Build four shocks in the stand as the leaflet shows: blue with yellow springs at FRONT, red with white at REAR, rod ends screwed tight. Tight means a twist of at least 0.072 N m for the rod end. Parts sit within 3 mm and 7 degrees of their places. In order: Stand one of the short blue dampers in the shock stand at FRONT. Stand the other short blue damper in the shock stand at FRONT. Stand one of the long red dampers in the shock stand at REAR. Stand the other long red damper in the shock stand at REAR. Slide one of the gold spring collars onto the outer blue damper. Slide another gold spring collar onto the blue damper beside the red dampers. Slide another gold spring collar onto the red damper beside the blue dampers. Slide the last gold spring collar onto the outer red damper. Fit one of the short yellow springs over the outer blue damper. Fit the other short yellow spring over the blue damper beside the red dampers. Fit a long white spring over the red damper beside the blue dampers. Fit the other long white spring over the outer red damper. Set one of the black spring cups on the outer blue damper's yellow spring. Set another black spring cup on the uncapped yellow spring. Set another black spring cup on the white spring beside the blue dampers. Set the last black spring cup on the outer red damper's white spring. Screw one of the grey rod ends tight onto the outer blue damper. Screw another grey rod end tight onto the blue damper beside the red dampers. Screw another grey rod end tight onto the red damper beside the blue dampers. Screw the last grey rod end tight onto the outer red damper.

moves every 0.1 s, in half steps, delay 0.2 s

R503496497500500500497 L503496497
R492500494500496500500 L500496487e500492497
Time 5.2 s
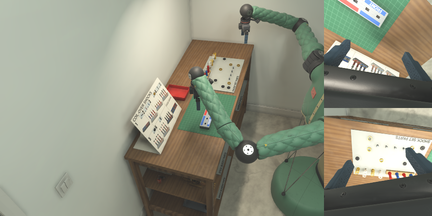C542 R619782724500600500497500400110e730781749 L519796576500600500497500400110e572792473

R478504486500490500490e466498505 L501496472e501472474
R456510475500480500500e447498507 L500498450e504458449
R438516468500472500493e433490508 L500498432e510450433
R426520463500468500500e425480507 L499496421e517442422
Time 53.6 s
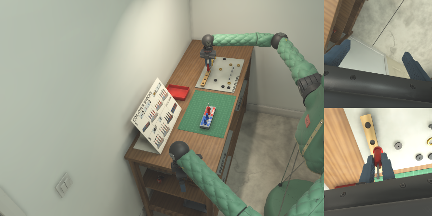C542 R550821707500600500593500463015e677777698 L488796443500600500497500400110e573769353

R494494393e473446501
R494494390e467442498
R493498391500498500500
R493496391
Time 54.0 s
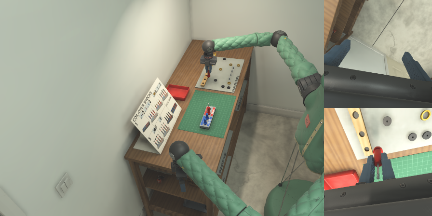C542 R548820683500600500593500463015e675772698 L488796443500600500497500400110e573769353

R494496393
R494494393
R492494393
R492496393497498500500
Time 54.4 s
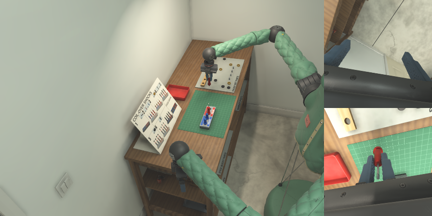C542 R547821659500600501593500464015e668761697 L488796443500600500497500400110e573769353

R494496400e431434476
R494496408
R494500418
R495504420
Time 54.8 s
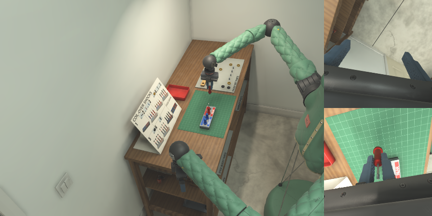C542 R545821636500600500593500464015e656746693 L488796443500600500497500400110e573769353

R496514425
R496526431
R498532453
R501534474e458498485
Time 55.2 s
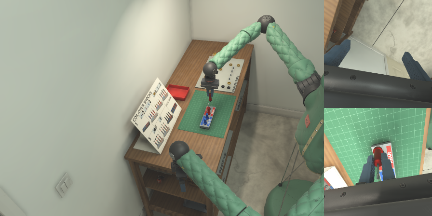C542 R543823619500600500593500464015e645736687 L488796443500600500497500400110e573769353

R502520489
R503504497
hold
hold
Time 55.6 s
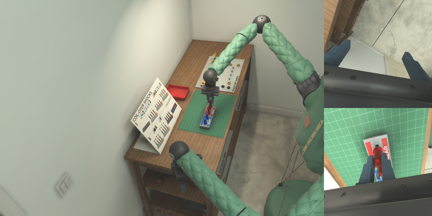C542 R542830612500600500593500464015e638734685 L488796443500600500497500400110e573769353

hold
hold
R500496500
hold
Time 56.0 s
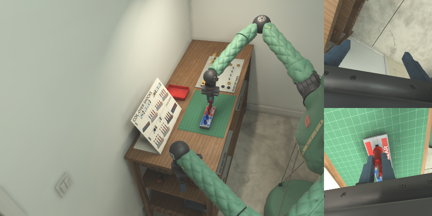C542 R543830612500600500593500464015e638734685 L489796443500600500497500400110e573769353

hold
hold
R503504500
R503512500
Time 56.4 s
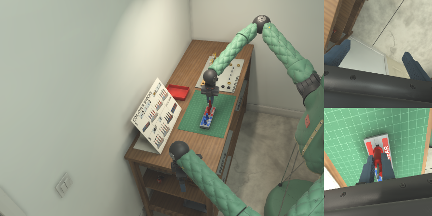C542 R542830612500600500593500464015e638734685 L488796443500600500497500400110e573769353

R501514498
R501514498
R504512498
R504512498
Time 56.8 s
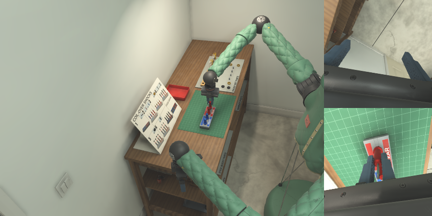C542 R542833612500600500593500464015e637735685 L488796443500600500497500400110e573769353

R501506498
hold
hold
hold
R503500500500500500521
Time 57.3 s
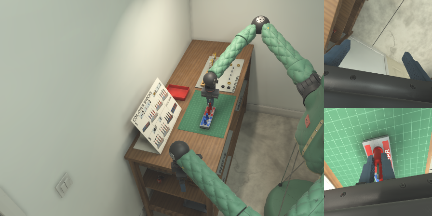C542 R542835612500600500593500464015e636735685 L489796443500600500497500400110e573769353

hold
hold
hold
R503494497
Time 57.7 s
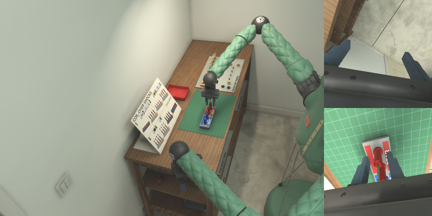C542 R542836612500600500593499464036e637735685 L488796443500600500497500400110e573769353

hold
hold
hold
R501478498
R501458498
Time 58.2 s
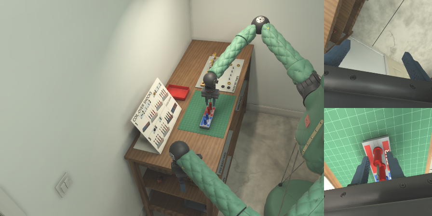C542 R542836612500600500593500465036e637735685 L489796443500600500497500400110e573769353

R503436500
R507424504e511488499
R517428520e526504509
R530442542500500500504
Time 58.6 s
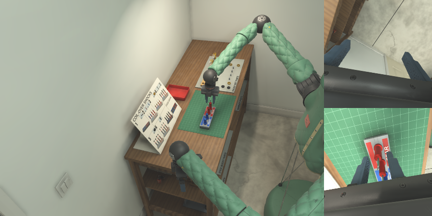C542 R542828612500600500593500464036e639733685 L488796443500600500497500400110e573769353

R540466561
R545492570
R548508573
R548514570
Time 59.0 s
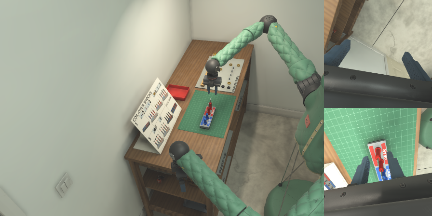C542 R548816621500600499594500465040e652740691 L489796443500600500497500400110e573769353

R550522574
R553524577
R556528579e567630505
R558530583503500500505e568616495
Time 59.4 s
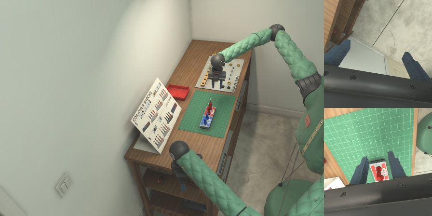C542 R558819637500600499594500465040e670764697 L489796443500600500497500400110e573769353

R558528586e564606486
R555526584501500498503e560594483
R550524574
R548526570
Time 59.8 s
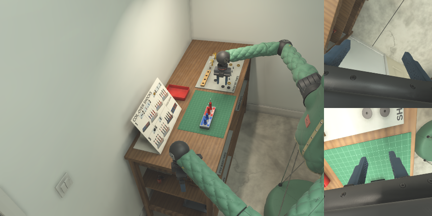C542 R568825653499600499594500465045e688795696 L489796443500600500497500400110e573769353

R542522562e546520489
R537522555503500500500e539498494
R535526551e535500493
R532532546e535490496
